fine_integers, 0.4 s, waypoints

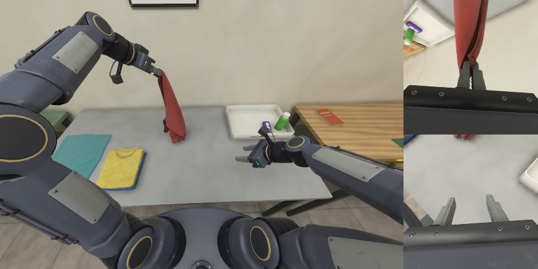R 356 -173 217, 43 51 -75, 76 -65 0, 56. L 590 178 454, 57 -43 -70, 61 79 1, 3. Base. Head 0 50. Camera 49 0 710, 64 0 -77, 0 -100 0
35561,-17272,21663,-24357,-11260,-9303,5581,59022,17757,45428,7698,22448,-3038,334,0,0,0,11,8722

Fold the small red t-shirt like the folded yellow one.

35576,-17275,21655,-24361,-11237,-9319,5581,55072,16190,41042,10573,22304,-3853,593,1,-3,1,24,8696
